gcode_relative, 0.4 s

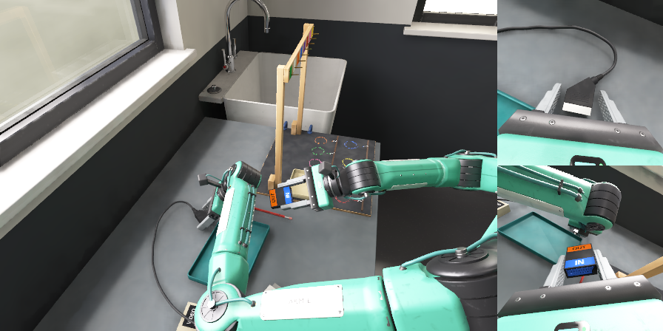R 526 325 912, 44 79 -43, 85 -22 47, 50. L 642 533 796, 25 57 -78, 91 -42 -1, 68. Camera -38 613 1549, 73 -25 -64, -35 -94 -4

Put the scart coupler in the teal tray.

T1 G91 G1 X-1.0 Y10.5 Z-5.0 A0.3 B2.0 C-0.6 S39.6
T2 G91 G1 X0.3 Y0.0 Z7.8
